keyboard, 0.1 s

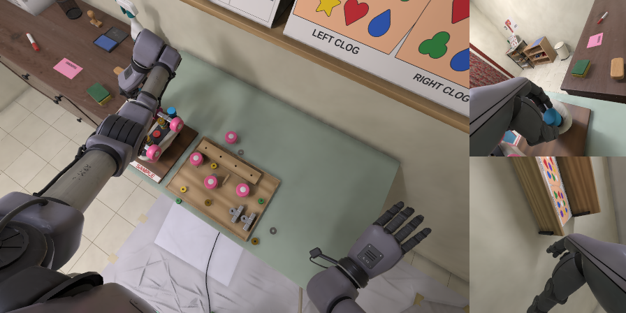R 369 570 44, 82 44 37, 18 -80 57, 96, tips 15 -12 123, 26 105 124, 5 106 125, -16 106 122, -40 102 103. L -354 708 531, 1 100 0, 96 -1 29, 35, tips 15 -22 124, 23 -72 125, 5 -72 125, -11 -40 66, -27 -38 59. Base. Head 33 69. Camera 869, 0 93 36, 100 0 0

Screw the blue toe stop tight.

L> a1 x8 thumb 0 -1 0 index 0 2 0 middle 0 1 0
